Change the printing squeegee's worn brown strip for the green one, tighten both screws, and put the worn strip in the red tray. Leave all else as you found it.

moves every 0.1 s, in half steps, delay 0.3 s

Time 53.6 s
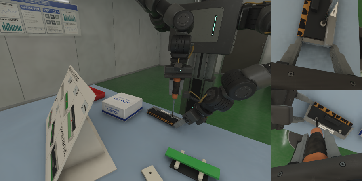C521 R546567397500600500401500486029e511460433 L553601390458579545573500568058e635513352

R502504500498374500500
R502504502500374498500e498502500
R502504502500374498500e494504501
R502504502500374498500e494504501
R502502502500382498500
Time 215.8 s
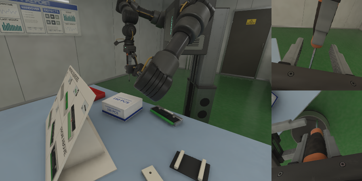C521 R489552491498600500464500593029e478452543 L489554491464506593593500536054e514542363

hold
hold
L500498500500500500460
L500498500500500500460
L500500500500500500460
L500500500500500500462
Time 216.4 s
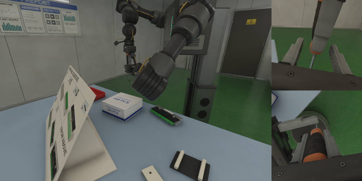C521 R489552491498600500464500593029e478452543 L488554493464506593593500536046e513543365

hold
L500500500
hold
hold
R500498500500500500533
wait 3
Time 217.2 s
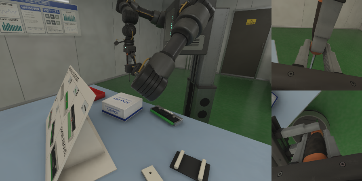C521 R489552491498600500464500593029e477452543 L488554493464506593593500536027e513543365

hold
hold
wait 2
R502488500
R502466502
R500442502
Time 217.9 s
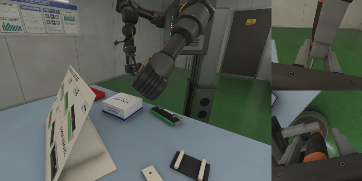C521 R489551491498600500464500593062e478452543 L488554493464506593593500536027e513543365

R500424500
R501416504
R501414512
R500430535e532446548 L495494489e491484490
R499458568e525466574 L485486471497500497500e487464472
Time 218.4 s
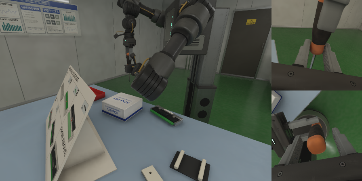C521 R489536491498600500464500593062e482441547 L488554493464506593593500536027e513543365

R499482595500502500500e522486597 L471474447494500491500
R498500609500504498500e520504606 L461464427491500486500
R498506609 L453458412487500480500
R500508607502502498500 L452456406484498477500
R501508604502502498500 L453458404481496472500
